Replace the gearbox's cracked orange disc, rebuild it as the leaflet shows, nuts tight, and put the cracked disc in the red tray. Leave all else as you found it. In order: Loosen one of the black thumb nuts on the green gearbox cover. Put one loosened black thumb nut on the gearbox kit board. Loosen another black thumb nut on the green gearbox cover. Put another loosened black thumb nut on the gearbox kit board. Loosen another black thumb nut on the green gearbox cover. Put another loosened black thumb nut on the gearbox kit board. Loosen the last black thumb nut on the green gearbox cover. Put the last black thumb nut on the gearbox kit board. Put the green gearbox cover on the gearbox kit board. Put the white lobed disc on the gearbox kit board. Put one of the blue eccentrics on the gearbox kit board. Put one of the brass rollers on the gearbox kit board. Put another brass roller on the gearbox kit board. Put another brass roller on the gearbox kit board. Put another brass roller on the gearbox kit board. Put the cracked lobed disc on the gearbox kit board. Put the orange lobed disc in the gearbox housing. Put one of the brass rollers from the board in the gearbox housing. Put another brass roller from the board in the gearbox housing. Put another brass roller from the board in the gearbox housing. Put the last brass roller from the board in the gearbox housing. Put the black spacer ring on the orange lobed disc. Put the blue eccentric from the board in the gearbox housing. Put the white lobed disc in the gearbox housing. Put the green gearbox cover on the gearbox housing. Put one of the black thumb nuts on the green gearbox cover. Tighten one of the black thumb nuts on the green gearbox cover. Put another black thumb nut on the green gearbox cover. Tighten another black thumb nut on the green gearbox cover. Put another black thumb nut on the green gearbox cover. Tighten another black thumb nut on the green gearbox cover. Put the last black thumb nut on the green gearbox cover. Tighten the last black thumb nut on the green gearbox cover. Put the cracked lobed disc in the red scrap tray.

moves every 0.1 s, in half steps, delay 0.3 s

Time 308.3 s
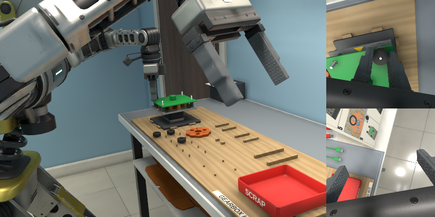C516 R531527347541583462432500426110e449516346 L488574536500600500528500596023e439522589

hold
hold
L500500500500494500515
L500500500500482500511
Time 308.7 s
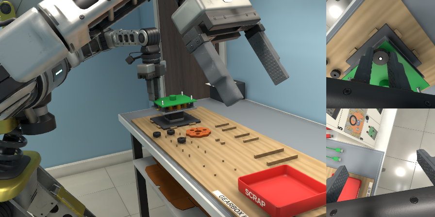C516 R531527347541583462432500426110e449516346 L488574536500600500557500582023e439521589

L500500500500444500500
L500500500500406500500
L500500500500388500500
L500500500500384500500e500492498
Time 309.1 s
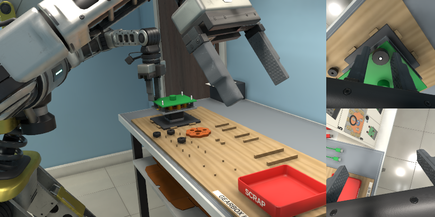C516 R531528347541583462432500426110e449516346 L488574536500600500532500595034e439521589

L500500500500382500500
L500500500500382500500
L500500500500382500500e500492498
L500500500500382500500
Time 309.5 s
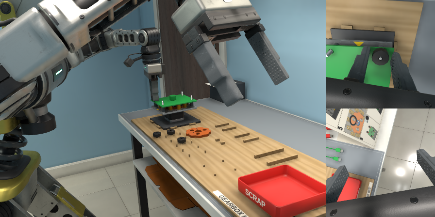C516 R531527347541583462432500426110e449516346 L488574536500600500459500591034e439520589

L500500498500382500500
L500500500500382500500
L500500500500382500500e498488498
L500500500500382502500
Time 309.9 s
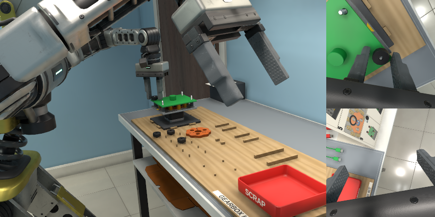C516 R531528347541583462432500427110e449516345 L488574536500600500404501528034e438520589

L500500500500384500500
L500500502500384500500
L500500500500382500500e500494498
L502500500500382500500
